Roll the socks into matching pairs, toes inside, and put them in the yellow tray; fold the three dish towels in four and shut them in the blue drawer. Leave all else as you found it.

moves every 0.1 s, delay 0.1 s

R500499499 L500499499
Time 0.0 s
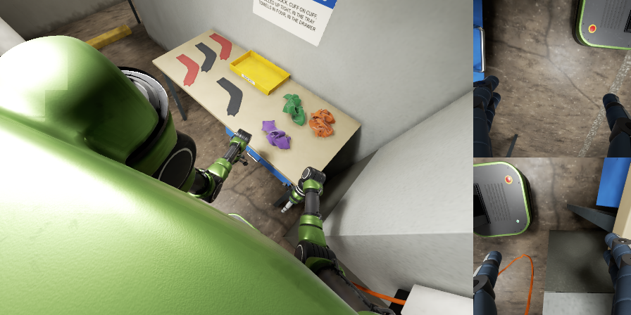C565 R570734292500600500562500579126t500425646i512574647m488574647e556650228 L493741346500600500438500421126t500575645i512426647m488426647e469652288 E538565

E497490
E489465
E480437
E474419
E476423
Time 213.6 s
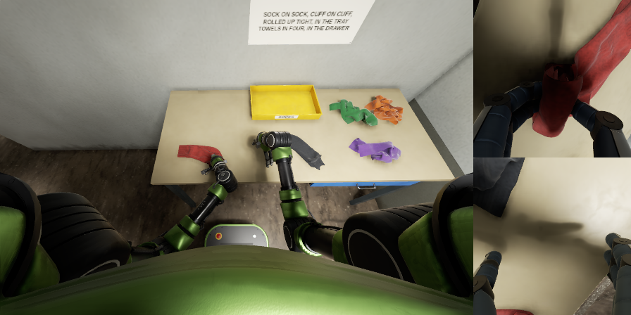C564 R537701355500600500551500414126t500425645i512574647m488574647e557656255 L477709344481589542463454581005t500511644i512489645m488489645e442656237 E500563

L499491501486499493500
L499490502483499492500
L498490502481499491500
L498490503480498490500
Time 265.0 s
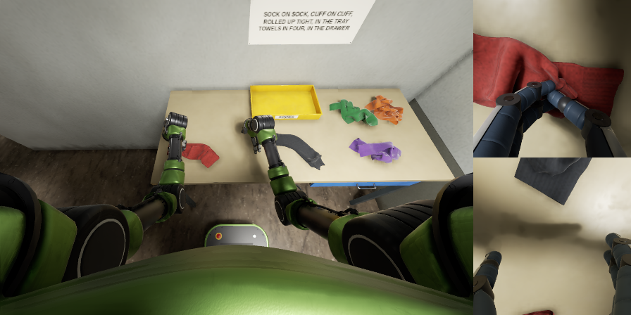C563 R518698375500600500551500414126t500425645i512574647m488574647e547648275 L422707369510599500401510506000t500502645i512495648m488499646e441646282 E500563

L499494499
L498492499
L498491499
L498490499
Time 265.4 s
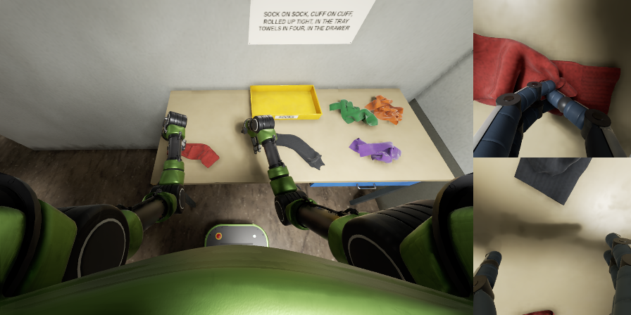C563 R518698375500600500551500414126t500425645i512574647m488574647e547648275 L422705369510599500401510506000t500502645i512496648m488499646e441646281 E500563

L498490499
L499492499
L499495499
hold
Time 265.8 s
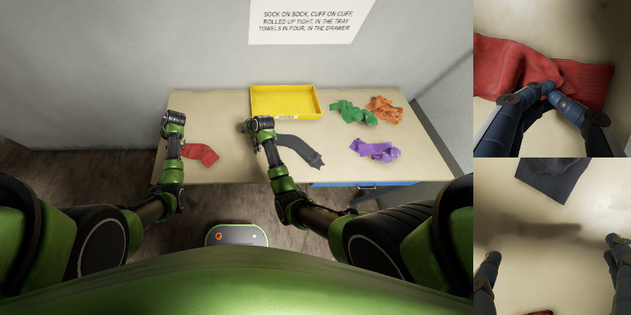C563 R518698375500600500551500414126t500425645i512574647m488574647e547648275 L421703369510599500401510506000t500502645i512496648m488499646e441646281 E500563

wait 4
L501498499
hold
hold
hold
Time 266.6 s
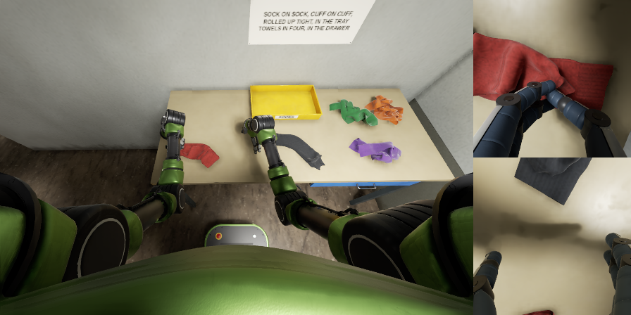C563 R518698375500600500551500414126t500425645i512574647m488574647e547648275 L421702369510599500401510506000t500502645i512496648m488499646e441646281 E500563

L499499499
L497499499
L494499499
L492499500
L490499500
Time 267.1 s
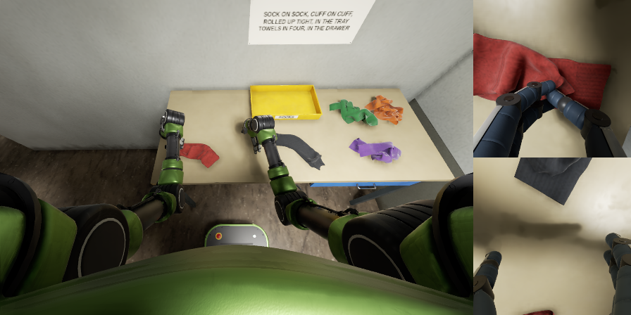C563 R518698375500600500551500414126t500425645i512574647m488574647e547648275 L420702369510599500401510506000t500502645i512496648m488499646e441646281 E500563

L489499500
L489499500
L488499500
L488499501
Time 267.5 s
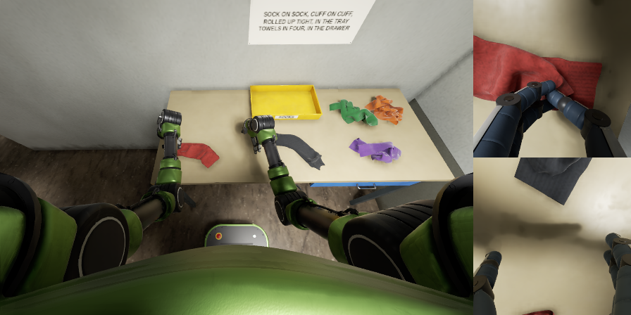C563 R518698375500600500551500414126t500425645i512574647m488574647e547648275 L417702369510599500401510506000t500502645i512496648m488499646e440646282 E500563

L488499501
L489499501
L490499500
L491499500
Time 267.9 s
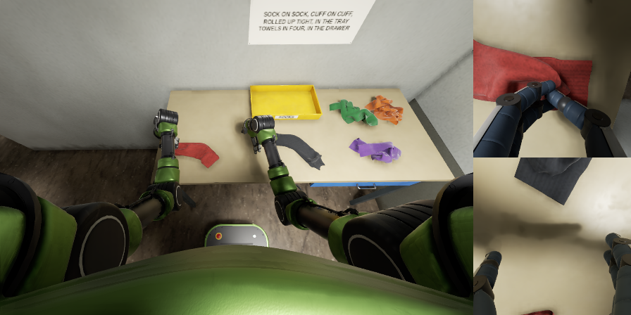C563 R518698375500600500551500414126t500425645i512574647m488574647e547648275 L413702370510599500401510506000t500502645i512496648m488499646e438645283 E500563

L493499500
hold
L498499499
hold
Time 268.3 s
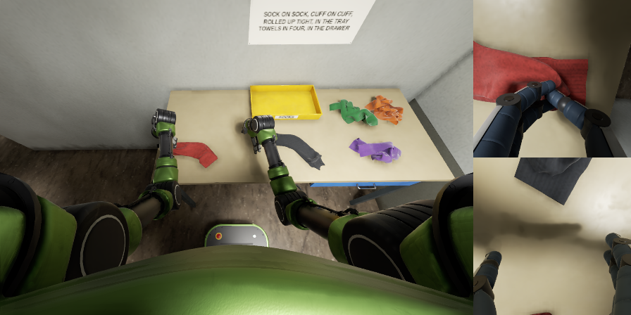C563 R518698375500600500551500414126t500425645i512574647m488574647e547648275 L411702370510599500401510506000t500502645i512496648m488499646e438645283 E500563

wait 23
L500500499
L499502499
L498504499
L498505499
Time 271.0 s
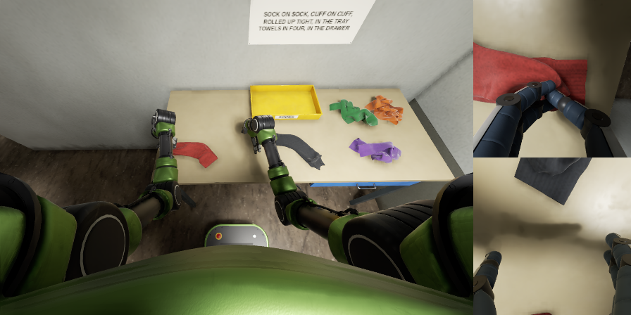C563 R518698375500600500551500414126t500425645i512574647m488574647e547648275 L410702370510599500401510506000t500502645i512496648m488499646e437645283 E500563

L497506499
L497507499
L497507500
L497507500
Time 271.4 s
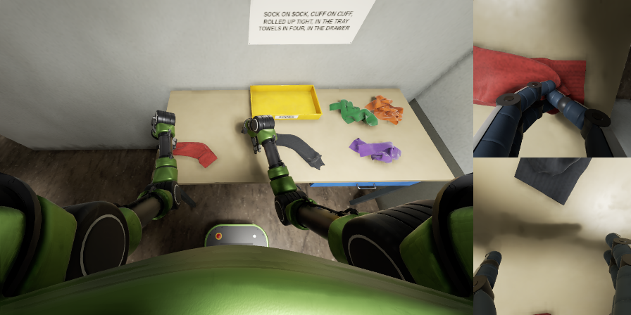C563 R518698375500600500551500414126t500425645i512574647m488574647e547648275 L409705370510599500401510506000t500502645i512496648m488499646e437645284 E500563

L497506499
L498505499
hold
hold
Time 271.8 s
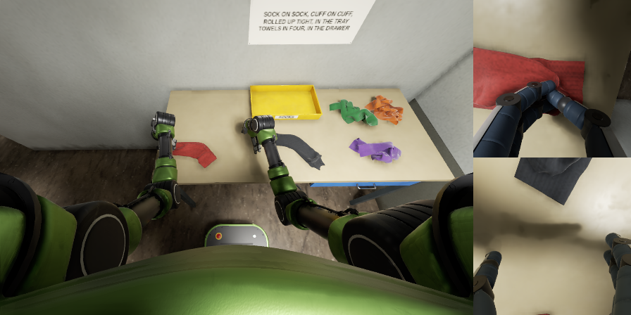C563 R518698375500600500551500414126t500425645i512574647m488574647e547648275 L409707370510599500401510506000t500502645i512496648m488499646e437645284 E500563

L500501499
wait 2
L499500499t500479487m500516491
L498500499t500487491i500513492m500508494
L497500499t500505498i500495498m500492499
L496500499t500520501i500486499m500486500
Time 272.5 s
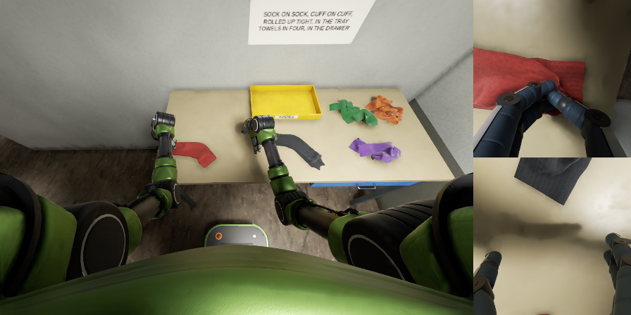C563 R518698375500600500551500414126t500425645i512574647m488574647e547648276 L408707370510599500401510506000t500502644i512496648m488499646e436645284 E500563

L496500499t500520502i500486499m500480501
L496500499t500520502i500482500m500478502
L497499499i500490500m500481501
L496499499t500508501i500494501m500486501
